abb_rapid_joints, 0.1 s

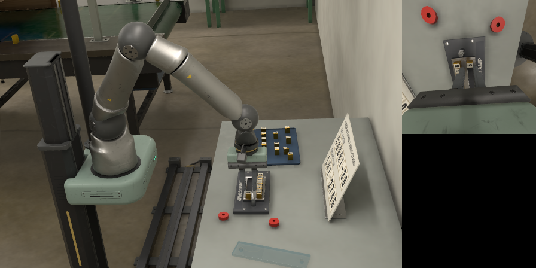R joints 46 32 37 114 -28 42 98, 482 -132 53, 0 0 -100, -100 1 0, 20. Torso joints 464. Base. Camera 596 -1552 977, -15 87 -46, 99 12 -9
MoveAbsJ [46.2,32.2,36.7,114.4,-28.3,42.3,98.1], vmax, fine, tool0;
g_MoveTo 20.0;
Set_torso [463.8];
Set_base [0.0,0.0,0.0];

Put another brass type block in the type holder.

MoveAbsJ [41.6,32.3,36.6,112.4,-27.4,43.9,101.3], vmax, fine, tool0;
g_MoveTo 30.0;
Set_base [0.0,0.2,0.0];
